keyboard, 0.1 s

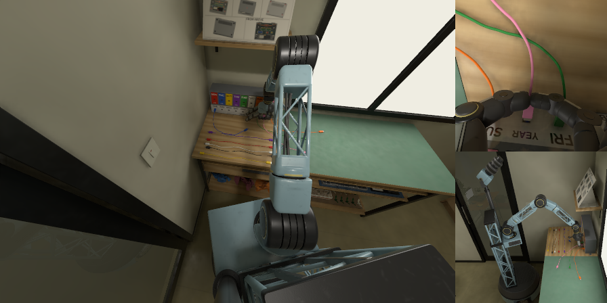R 275 803 872, 5 99 14, -99 4 11, 0, tips 0 -13 158, 30 126 155, 0 7 160, -30 126 156. Base. Camera 1626, 0 82 58, 100 0 0

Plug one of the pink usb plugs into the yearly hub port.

> f1 w2
